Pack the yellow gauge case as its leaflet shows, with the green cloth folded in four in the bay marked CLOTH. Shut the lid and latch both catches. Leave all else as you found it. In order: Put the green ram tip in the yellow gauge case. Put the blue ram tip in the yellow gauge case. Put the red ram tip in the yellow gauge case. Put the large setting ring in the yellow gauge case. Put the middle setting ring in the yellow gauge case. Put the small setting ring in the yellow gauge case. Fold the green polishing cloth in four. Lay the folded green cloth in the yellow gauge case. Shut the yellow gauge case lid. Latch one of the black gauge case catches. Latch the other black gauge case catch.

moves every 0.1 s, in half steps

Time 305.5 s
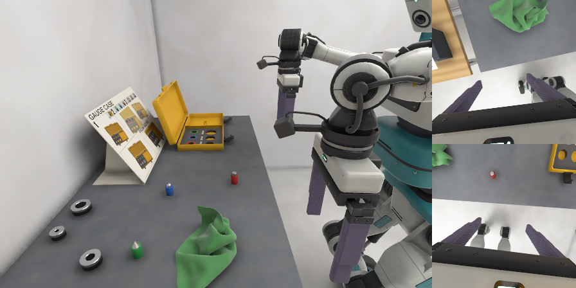C526 R555578442500600500508500600128e587521510 L547585325500600500507500600128e615505296

hold
R500494500 L500494500
R500480500e500482500 L500480500e500482500
R500464500e500464500 L500464500e500464500
R500456500e500456500 L500456500e500456500
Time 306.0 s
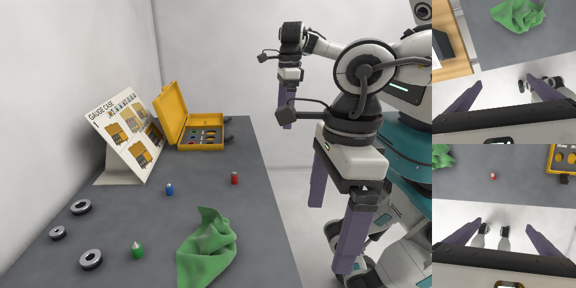C526 R555573442500600500508500600128e587516510 L547580325500600500508500600128e615501296

R500460500e500458500 L500460500e500458500
R500470500e500466500 L500470500e498466500
Le498482500
hold
R500500500
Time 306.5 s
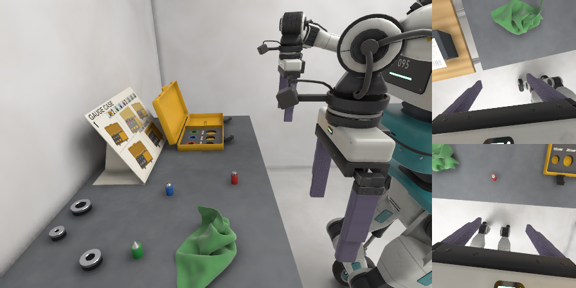C526 R555567442500600500508500600128e587510510 L547574325500600500508500600128e615494296

hold
L500498500
hold
B504500494
B510500484
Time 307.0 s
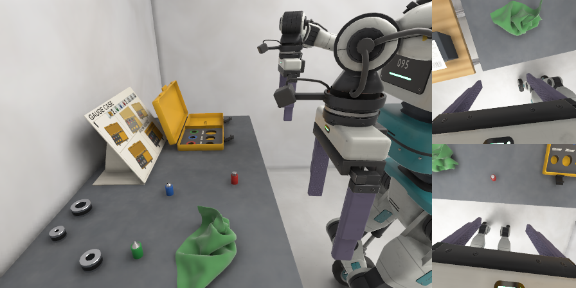C526 R555567444500600500509500600128e587510510 L545574326500600500509500600128e614494296

B517500472
R497502503 L497502503 B523499461
B529498451
B535498442
R500502502 L498500502 B539498435
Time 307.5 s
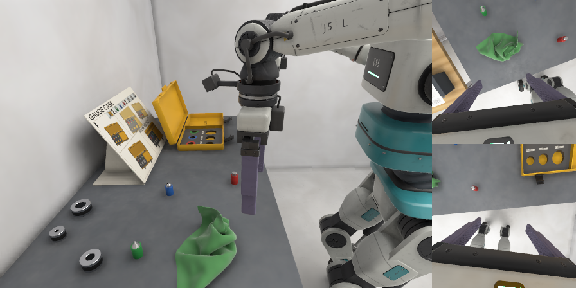C526 R546567465500600500527500596128e589510523 L515574352500600500527500596128e581494308

R500502502 B542498430
R500500502 L498498502 B544497426
B545497424
B545496424
B544497426
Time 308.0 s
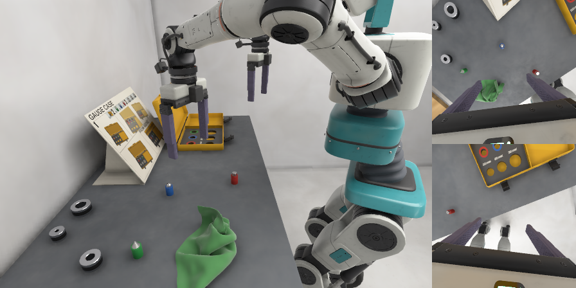C526 R541567502500600500553500585128e599510545 L478574402500600500553500585128e530494341

B542497429
B539497434
B535498441
L502500500 B530499449
L502500498 B525499459
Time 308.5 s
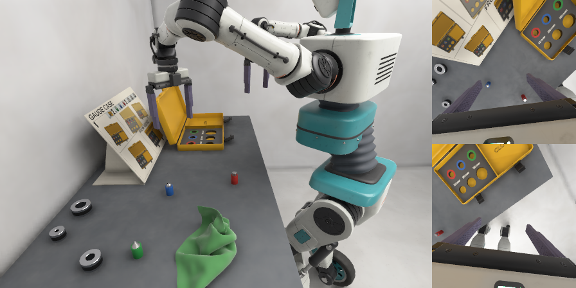C526 R544567529500600500570500572128e611510561 L461574445500600500570500572128e495494379

B518499469
L500498498 B511500480
R500498498 L501498496 B505500491
R499498496 L501500494
hold
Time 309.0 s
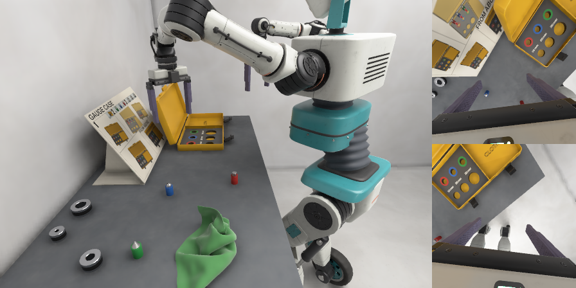C526 R546567537500600500574500567128e615510564 L458574458500600500574500567128e487494390

L500500500
hold
hold
hold
L497510458500488502460
L492522418501476504460
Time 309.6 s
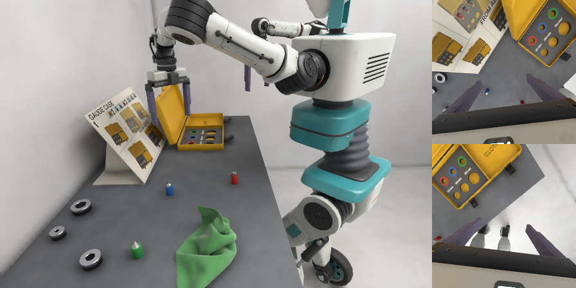C526 R546567538500600500574500567128e615510564 L458575452499600500570501572128e488496386

L494522419503476505460
L496518435501480504500
L496516444498482502500
L495514442498484502460e509592449
L496514446499486504465e500642463
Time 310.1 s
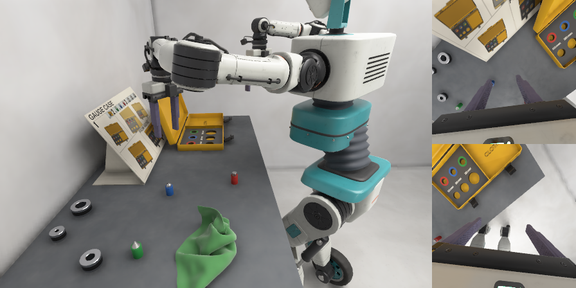C526 R546567537500600500574500567128e615510564 L456580434495600502556501583060e492516367

L496514456498488502500e498674492
L498512462498488502500e505648511
L500516455496486501500e515586503
L499512457497488503500e520542489
L497510458498488502500e522522481
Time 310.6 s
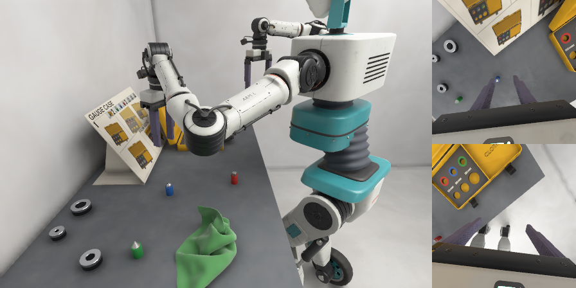C526 R546567537500600500574500567128e615510564 L456583424493600502546502589054e494550366

L497510460498488502500e524516478
L496514446498484502500e531514473
L494522419501476504500e551528462
L492528399501470506500e565538459
L490532383499466506500e574530455
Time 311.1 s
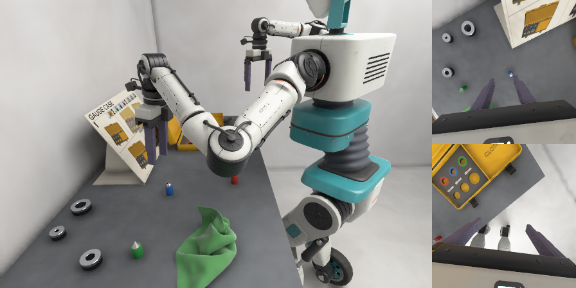C526 R546567537500600500574500567128e615510564 L454589403489599501526502597054e506557357

L490534373499462506500e581512449
L491534369500462508500e582508455
L489534367500462508500e575516469
L489536367502460508500
L490538371502460508500
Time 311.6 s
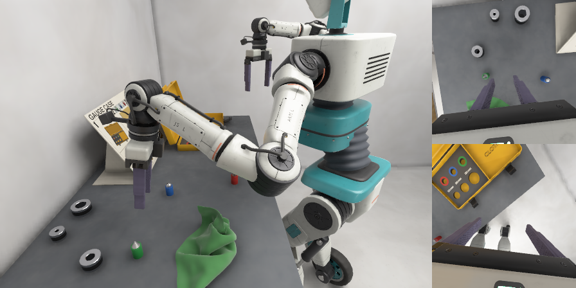C526 R546567537500600500574500567128e615510564 L452599367482598498489500599054e527562348

L492542391499468506500
L494546417499476504500
L496540454499486504500
L497528486
L498514500
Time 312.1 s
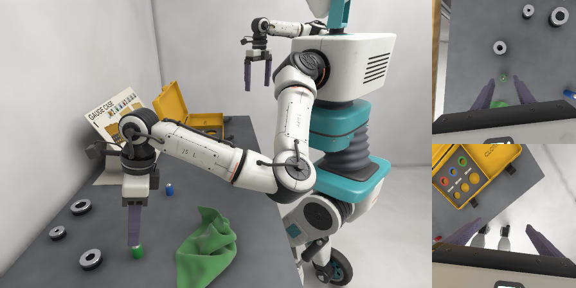C526 R546567537500600500574500567128e615510564 L451608352480598495474500597054e535567348

hold
hold
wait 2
L500522498
L499544496
L497550497
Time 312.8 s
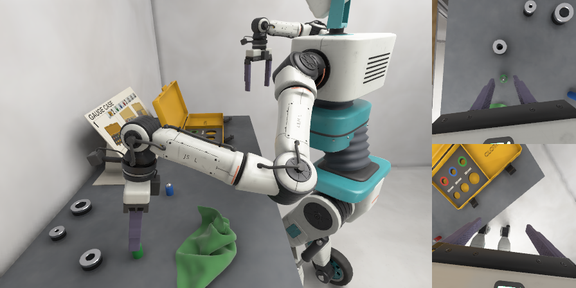C526 R546567537500600500574500567128e615510564 L451613352480598495474500597054e536568348

L498542498
L500528500e506500499
L500516500e503498497
hold
hold
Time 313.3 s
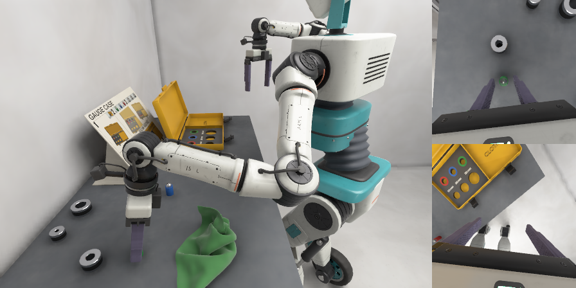C526 R546567537500600500574500567128e615510564 L450620351480598495474500597054e537570348

L502500500500498500460
L502500500500498500460
L500500500500500500460
hold
L500500500500500500465
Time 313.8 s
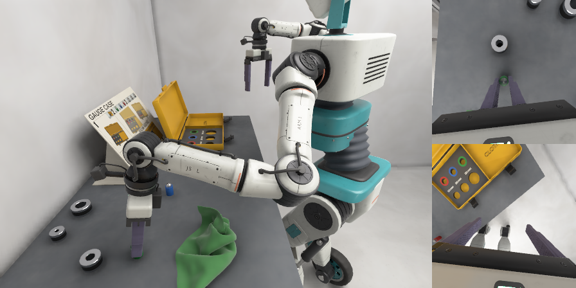C526 R546567537500600500574500567128e615510564 L451620351480598495474500597025e537570349

hold
hold
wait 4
Le497506505
Le495518513
Le492526520
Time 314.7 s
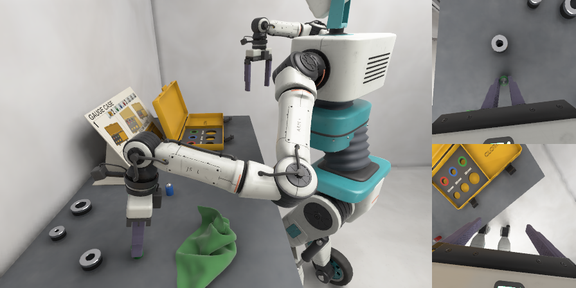C526 R546567537500600500574500567128e615510564 L451620351480598495474500597024e537572350

L498492500
L498460500
L501424506
L503408532500502500500
L506414564e461490507
